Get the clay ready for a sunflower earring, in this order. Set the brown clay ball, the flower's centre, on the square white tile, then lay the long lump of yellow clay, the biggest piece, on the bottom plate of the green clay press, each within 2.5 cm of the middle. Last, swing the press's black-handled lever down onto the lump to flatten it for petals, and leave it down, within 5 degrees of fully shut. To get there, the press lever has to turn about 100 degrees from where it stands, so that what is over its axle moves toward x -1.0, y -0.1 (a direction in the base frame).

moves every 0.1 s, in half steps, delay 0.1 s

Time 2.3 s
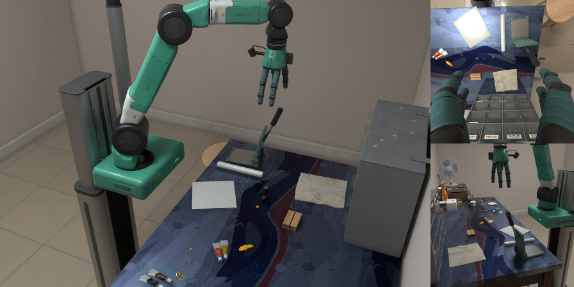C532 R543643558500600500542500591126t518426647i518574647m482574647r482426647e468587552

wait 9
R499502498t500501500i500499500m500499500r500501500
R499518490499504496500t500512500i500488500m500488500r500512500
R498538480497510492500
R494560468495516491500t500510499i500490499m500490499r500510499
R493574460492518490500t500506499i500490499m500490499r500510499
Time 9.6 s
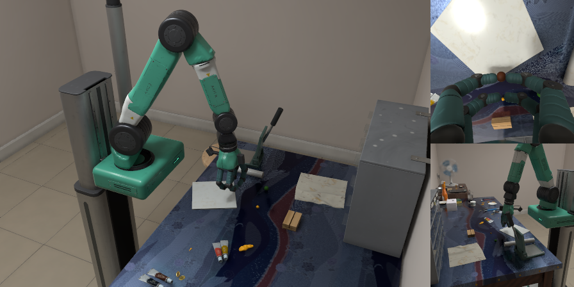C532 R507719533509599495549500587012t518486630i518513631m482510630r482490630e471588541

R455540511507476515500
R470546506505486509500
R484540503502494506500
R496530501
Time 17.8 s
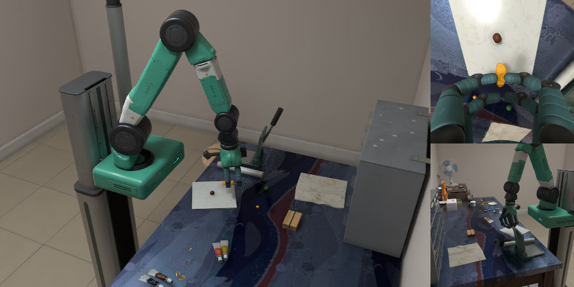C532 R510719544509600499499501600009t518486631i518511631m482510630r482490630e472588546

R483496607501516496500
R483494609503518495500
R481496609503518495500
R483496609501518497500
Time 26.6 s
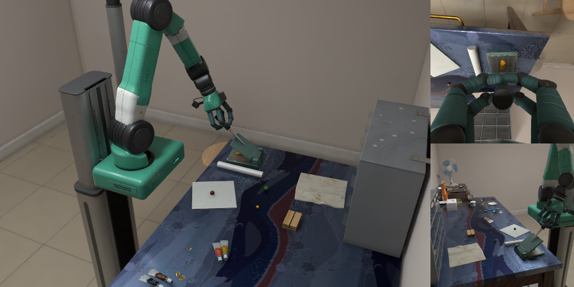C532 R504701601542590486533500594000t518494631i518507631m482506631r482493631e449584576

R470552510t500505497i500493496m500495496r500505496
R475548508t500505496i500492495m500494497r500506497
R479546507501500504500t500507495i500491494m500493497r500507497
R485542505t500508494i500489492m500492497r500508497
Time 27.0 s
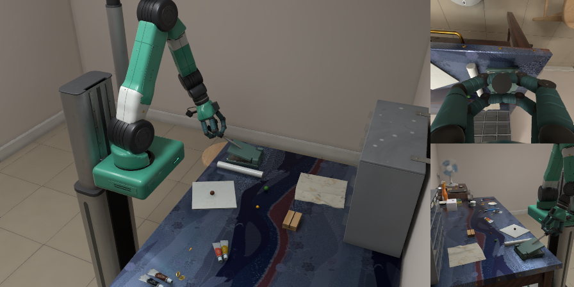C532 R499712602542590485533500594000t519494633i518507633m482506628r482493628e453588584

R489538504t500509493i500488491m500490497r500509497
R491532503t499510491i500486489m500489497r500511497
R494528502t499511491i500485488r500511497
R496524499
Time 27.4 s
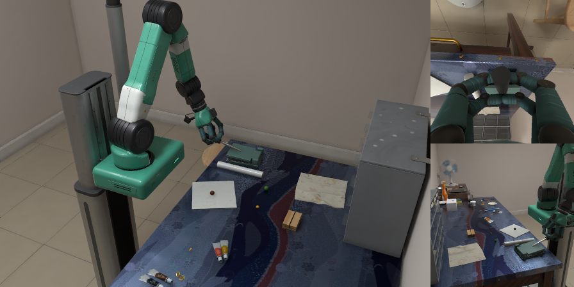C532 R497718603542589485533500594000t519493634i518507634m482506626r482493626e455591590

R497522499t500511490
R499520498
R499520498
hold
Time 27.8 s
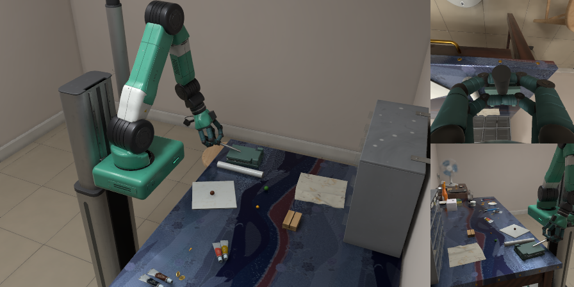C532 R497720603543589485533500594000t519494634i518507634m482506624r482493624e456592592

hold
hold
R502504499t499509491i500488489m500491501r500509501
R502496499t499500494i500497493m500500504r500500504
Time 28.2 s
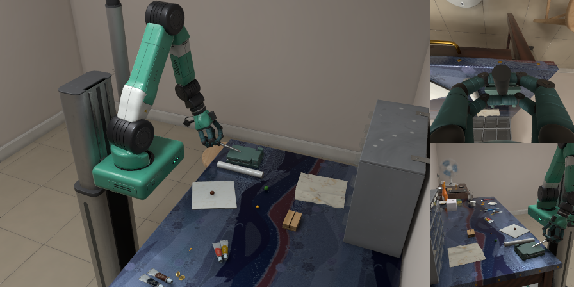C532 R497720603542589485533500595000t519494634i518507634m482506624r482493624e456592592

Rt500491496i500508496m500510506r500491506
R499498498t500496497i500503497m500506506r500495506
R499488498t500487498i500514497m500517506r500481506
R496472499t500479497i500521497m500525503r500472504
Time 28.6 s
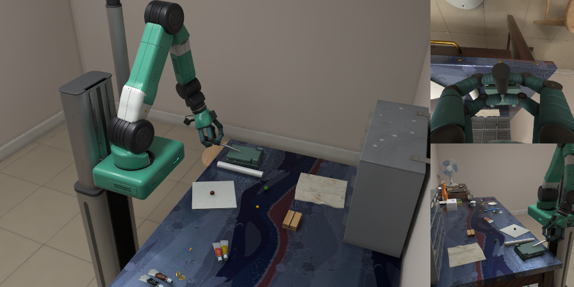C532 R497719603541590486533500595013t519486632i518515632m482510628r482489628e456592591

R494450502t500481498i500522496m500523501r500478501
R491432503t500492500i500510500m500511500r500491500
R491424503t500501501i500500501m500501500r500501499
R489424506
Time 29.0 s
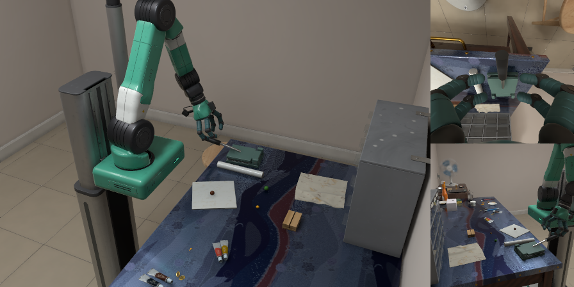C532 R495705604540590486533500595050t519467631i518534630m482532631r482467631e447584580

R491440503t500502500i500497501
R492456503
R496476501
hold
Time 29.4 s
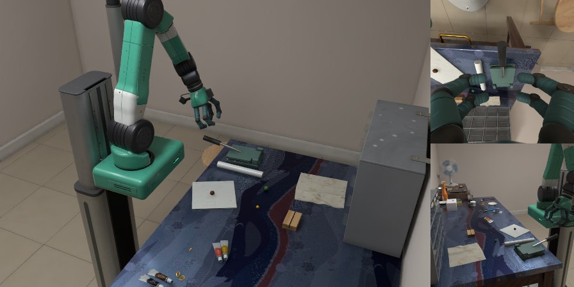C532 R494696604540591486533500595045t519469631i518531631m482531631r482469630e442581572

hold
hold
hold
hold
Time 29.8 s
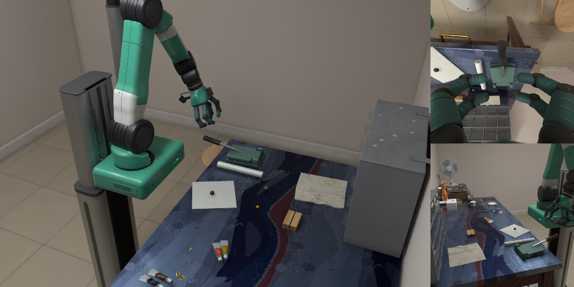C532 R494696604540591486533500594045t519469631i518531631m482531631r482469630e442581572

hold
hold
hold
hold
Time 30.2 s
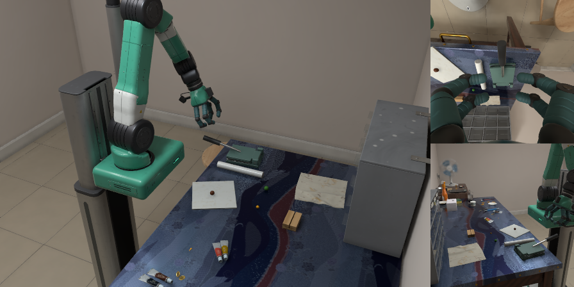C532 R494696604540591486533500594045t519469631i518531631m482531631r482469630e442581572

hold
hold
hold
hold
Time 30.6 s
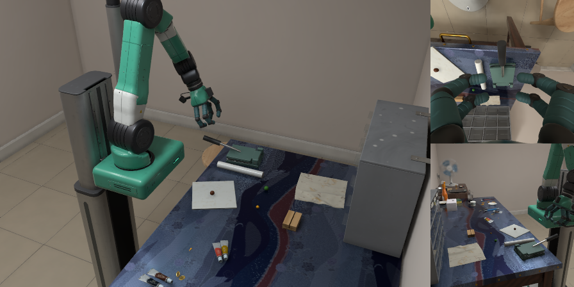C532 R494696604540591486533500594045t519469631i518531631m482531631r482469630e442581572

done
